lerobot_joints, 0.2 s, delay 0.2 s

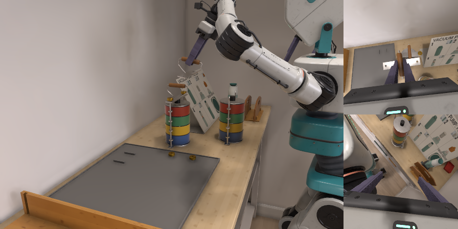R joints 127 76 -46 132 -35 115 26, 198 -265 1198, 34 20 -92, 78 -61 15, 128. L joints 128 38 -86 93 -86 103 65, 514 206 1238, 50 10 -86, 19 -98 -1, 17. Torso joints 345. Base. Camera -54 1204 1376, 53 -80 -30, -84 -55 -2
{"right_j1.pos": 126.7, "right_j2.pos": 76.1, "right_j3.pos": -46.0, "right_j4.pos": 132.1, "right_j5.pos": -35.1, "right_j6.pos": 115.2, "right_j7.pos": 26.1, "right_grip.pos": 100, "left_j1.pos": 128.2, "left_j2.pos": 37.6, "left_j3.pos": -86.0, "left_j4.pos": 93.1, "left_j5.pos": -86.4, "left_j6.pos": 103.4, "left_j7.pos": 64.5, "left_grip.pos": 13, "t1.pos": 344.6, "forward.pos": 0.0, "left.pos": 0.0, "turn_left.pos": 0.0}

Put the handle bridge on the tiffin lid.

{"right_j1.pos": 126.6, "right_j2.pos": 76.2, "right_j3.pos": -46.0, "right_j4.pos": 132.2, "right_j5.pos": -35.1, "right_j6.pos": 115.1, "right_j7.pos": 26.0, "right_grip.pos": 100, "left_j1.pos": 135.4, "left_j2.pos": 26.5, "left_j3.pos": -90.0, "left_j4.pos": 91.4, "left_j5.pos": -72.8, "left_j6.pos": 103.0, "left_j7.pos": 75.3, "left_grip.pos": 0, "t1.pos": 345.0, "forward.pos": 0.0, "left.pos": 0.0, "turn_left.pos": 0.0}
